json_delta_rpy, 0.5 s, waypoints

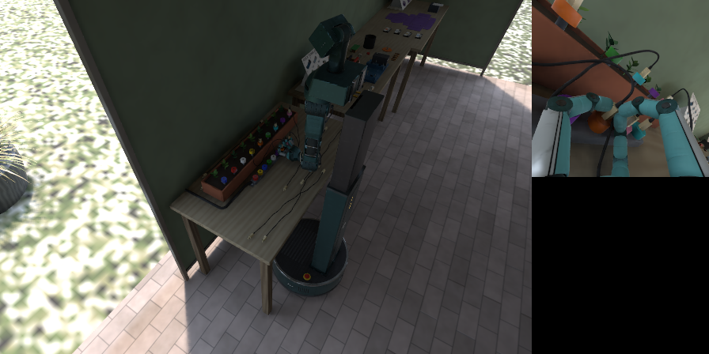R 370 -214 883, 93 -36 3, -36 -90 23, 7, tips 0 -20 139, 6 3 135, -7 4 135. Base. Camera -360 1073 2154, 38 -57 -73, -84 -55 -1

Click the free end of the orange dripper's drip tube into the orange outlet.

{"arm": {"position": {"x": 0.0, "y": 0.0, "z": -2.0}, "rotation": {"roll": 0.4, "pitch": 1.1, "yaw": -0.2}, "grip": 0.03, "thumb": {"thumb_x": 0.0, "thumb_y": 4.0, "thumb_z": -3.0}, "index": {"index_x": 7.8, "index_y": 4.9, "index_z": 0.9}, "middle": {"middle_x": -6.2, "middle_y": 4.1, "middle_z": 1.0}}, "base": {"forward": -0.6, "left": 0.0, "turn_left": -0.1}}
